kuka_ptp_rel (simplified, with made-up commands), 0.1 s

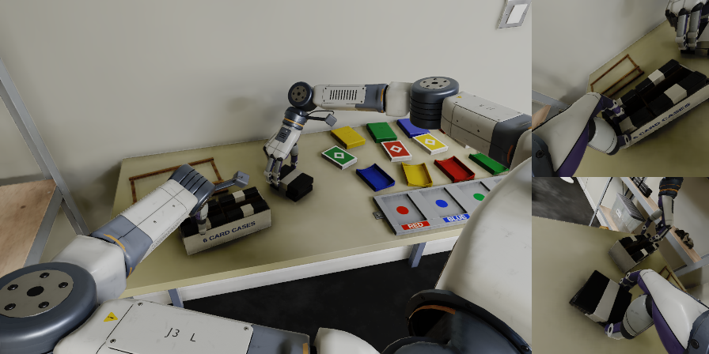R joints 82 27 -94 50 127 -73 -84, 648 -158 39, 0 0 -100, -14 99 0, 69, tips 15 4 124, 24 87 125, 6 88 125, -10 43 56, -22 42 51. L joints 97 41 -111 100 61 -47 57, 614 139 75, 1 -1 -100, -95 30 -1, 23, tips 16 -27 125, 24 -65 126, 6 -65 125, -10 -43 56, -22 -42 50. Torso joints 683. Base. Camera 69 378 671, 60 -49 -63, -65 -76 -3

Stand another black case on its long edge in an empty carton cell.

R: PTP_REL {A1 0.80, A2 0.66, A3 0.11, A4 1.38, A5 -0.09, A6 0.18, A7 1.05}
R: GRIP(53.7)
L: PTP_REL {A1 1.67, A2 -0.34, A3 -0.75, A4 -0.16, A5 2.06, A6 -0.13, A7 -0.05}
L: GRIP(46.7)
L: SET_thumb({thumb_x -0.1, thumb_y 1.9, thumb_z -0.1})
L: SET_index({index_x 0.0, index_y -1.2, index_z 0.0})
L: SET_middle({middle_x 0.0, middle_y -2.2, middle_z -0.1})
L: SET_ring({ring_x 0.0, ring_y 0.6, ring_z 2.2})
L: SET_little({little_x 0.0, little_y 0.1, little_z 1.6})
